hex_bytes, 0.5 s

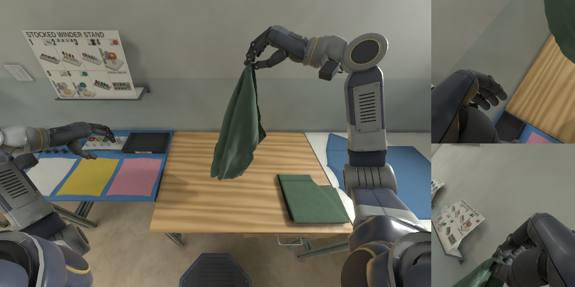R 97 175 455, -64 67 38, -58 -74 34, 0, tips 14 36 125, 21 52 126, 4 51 127, -12 47 122, -28 49 109. L -386 404 334, 16 96 21, -57 26 -78, 60, tips 15 -9 124, 21 -84 125, 4 -84 125, -13 -84 122, -28 -87 109. Base. Head 0 49. Camera 976, 0 75 66, 100 0 0

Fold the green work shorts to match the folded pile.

7E27EB7E979A7F48E3FFF80080080080080080080080080080080080080080080080080080080080080061F800800800800800800800800800800800800800800800800800800800800
